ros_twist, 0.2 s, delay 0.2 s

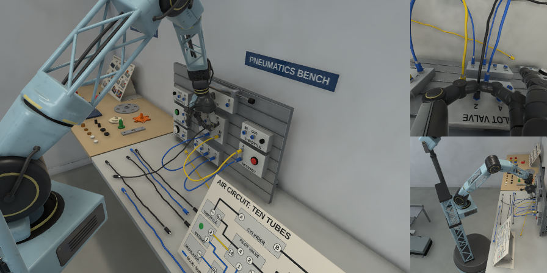R 787 -182 242, 19 -11 -98, 50 87 0, 0, tips 0 -12 159, 30 95 176, 0 9 161, -30 95 176. Base. Camera -202 -471 769, 84 25 -49, 31 -95 5

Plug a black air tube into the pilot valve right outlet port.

twist: {linear: {x: -0.003, y: -0.001, z: -0.001}, angular: {x: 0.00, y: 0.00, z: 0.00}}
gripper: {position: 0.015}
thumb: {thumb_x: 0.000, thumb_y: -0.049, thumb_z: 0.013}
index: {index_x: 0.000, index_y: 0.050, index_z: -0.039}
middle: {middle_x: 0.000, middle_y: 0.067, middle_z: 0.026}
ring: {ring_x: 0.000, ring_y: 0.037, ring_z: -0.027}
cmd_vel: {linear: {x: 0.000, y: 0.000}, angular: {z: 0.00}}
